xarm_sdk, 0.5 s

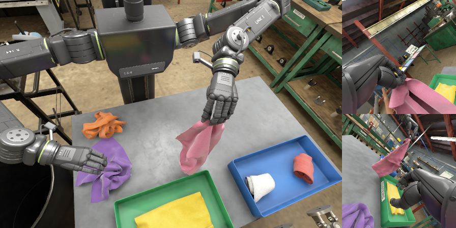R 457 -225 1032, 18 40 -90, 37 82 44, 32, tips 13 17 104, 17 62 105, 3 62 105, -11 62 102, -23 64 92. L 506 77 1222, 47 -30 -83, -70 45 -56, 0, tips 11 -33 105, 21 -38 104, 1 -41 106, -11 -38 102, -23 -40 92. Base. Camera 670 -104 1563, -50 24 -83, 32 94 8
right.set_servo_cartesian([457.3, -225.0, 1032.3, 153.9, -0.2, 156.0])
right.set_gripper_position(339)
right.move_thumb(12.7, 17.1, 104.0)
right.move_index(17.4, 61.6, 105.1)
right.move_middle(3.0, 62.1, 105.2)
right.move_ring(-10.7, 62.0, 101.9)
right.move_little(-23.1, 63.7, 92.0)
left.set_servo_cartesian([505.9, 76.7, 1221.9, -146.1, -0.2, -122.7])
left.set_gripper_position(0)
left.move_thumb(10.9, -32.5, 104.7)
left.move_index(21.2, -38.0, 104.1)
left.move_middle(1.4, -40.8, 106.3)
left.move_ring(-10.7, -38.4, 102.1)
left.move_little(-23.2, -40.2, 91.8)
base.move(0.0, 0.0, 0.0)

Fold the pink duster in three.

left.set_servo_cartesian([505.9, 76.8, 1222.0, -146.1, -0.2, -122.8])
left.set_gripper_position(6)
left.move_thumb(14.2, -51.8, 97.0)
left.move_index(16.7, -31.2, 100.9)
left.move_middle(3.9, -33.6, 102.2)
left.move_ring(-10.7, -38.4, 102.0)
left.move_little(-23.4, -40.4, 91.8)
